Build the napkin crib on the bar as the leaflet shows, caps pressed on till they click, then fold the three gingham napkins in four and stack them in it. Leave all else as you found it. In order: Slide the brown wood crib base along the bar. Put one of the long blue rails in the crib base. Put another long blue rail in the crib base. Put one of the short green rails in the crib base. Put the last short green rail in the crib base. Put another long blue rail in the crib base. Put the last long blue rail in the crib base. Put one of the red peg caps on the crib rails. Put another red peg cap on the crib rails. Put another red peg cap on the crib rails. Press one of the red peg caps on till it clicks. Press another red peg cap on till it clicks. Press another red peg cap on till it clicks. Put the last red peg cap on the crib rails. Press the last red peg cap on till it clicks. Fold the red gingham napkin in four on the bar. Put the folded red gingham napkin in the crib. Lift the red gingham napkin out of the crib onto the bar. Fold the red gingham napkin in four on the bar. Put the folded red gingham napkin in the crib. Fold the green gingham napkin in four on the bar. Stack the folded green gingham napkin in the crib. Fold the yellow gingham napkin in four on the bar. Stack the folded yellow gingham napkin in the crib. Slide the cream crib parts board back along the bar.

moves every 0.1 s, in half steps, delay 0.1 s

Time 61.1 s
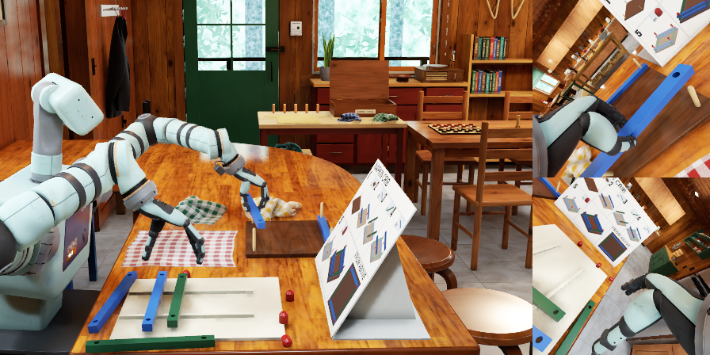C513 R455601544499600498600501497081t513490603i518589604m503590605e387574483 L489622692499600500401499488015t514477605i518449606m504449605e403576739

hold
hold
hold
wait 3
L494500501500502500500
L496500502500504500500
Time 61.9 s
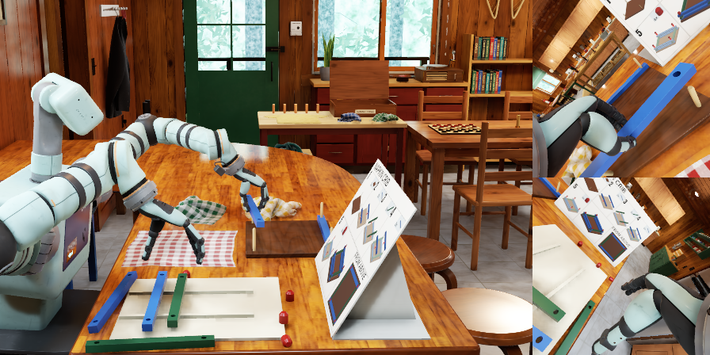C513 R455601544499600498600501497081t513490603i518589604m503590605e387574483 L489622692500600501401500487015t513477605i518449606m504448606e403577739

L497500500500506500500
L496500499500506500500
L494500501500506500500
L496500502500506500500
Lm500503498
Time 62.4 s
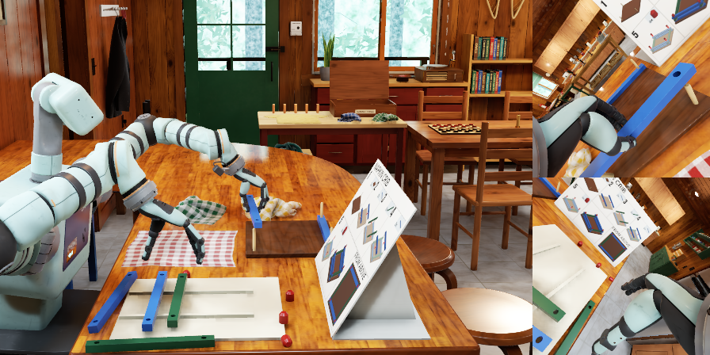C513 R455601544499600498600501497081t513490603i518589604m503590605e387574483 L489622692499600501400499492015t513477605i518449606m504448606e402577739

L496498499501504498500
L496498499501506498500
L497500500500506500500
L497500500500504500500
hold
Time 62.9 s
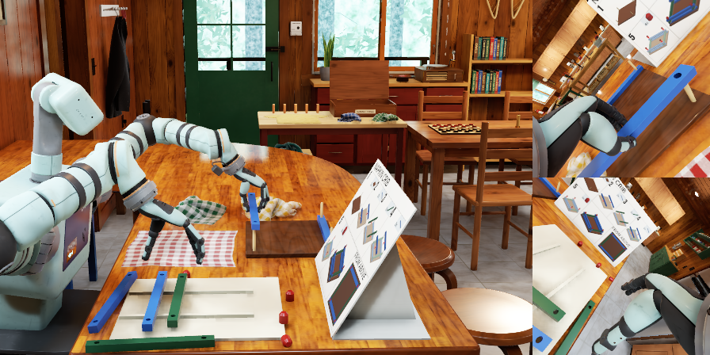C513 R455601544499600498600501497081t513490603i518589604m503590605e387574483 L489622692500600502400500497015t513477605i518449606m504449605e402577739

L496500499500502500500
hold
hold
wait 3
L497500500498500499500
L496500502496500499500
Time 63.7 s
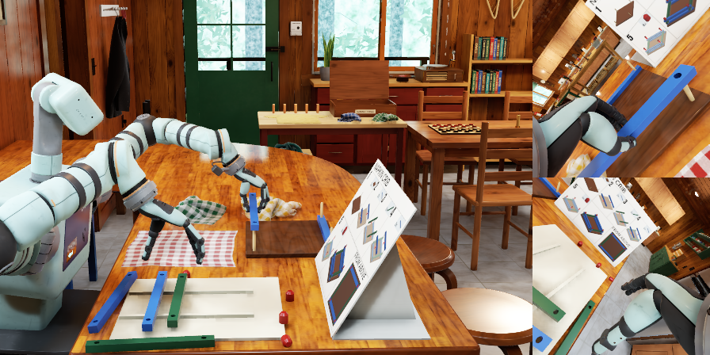C513 R455601544499600498600501497081t513490603i518589604m503590605e387574483 L489623692499600502400499499015t513477605i518449606m504449605e402577739

L496502502496500499500
L496504502
L496506499
L496508499
L496508499
